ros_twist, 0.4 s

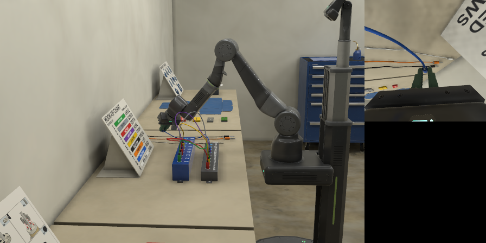R 674 -225 886, 43 -56 -71, 88 45 18, 12. Base. Camera 380 1944 1487, 8 -96 -25, -100 -8 -2

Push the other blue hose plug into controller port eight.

twist: {linear: {x: -0.016, y: 0.050, z: 0.102}, angular: {x: 0.62, y: 0.17, z: -0.74}}
gripper: {position: 0.000}
cmd_vel: {linear: {x: 0.000, y: 0.000}, angular: {z: 0.000}}
